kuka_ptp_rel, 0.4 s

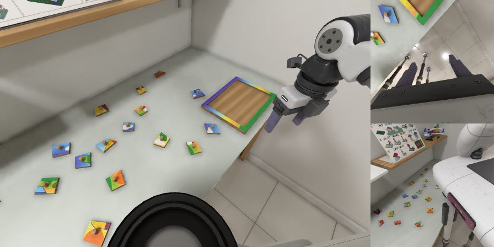R joints 116 105 -70 116 113 -101 -1, 471 -327 164, 0 0 -100, 11 -99 0, 81. Torso joints 481. Base. Camera 245 -14 507, 62 -11 -77, -18 -98 0

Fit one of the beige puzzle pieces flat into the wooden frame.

PTP_REL {A1 -5.71, A2 -0.37, A3 0.71, A4 6.47, A5 0.83, A6 1.64, A7 -4.24}
GRIP(23.0)
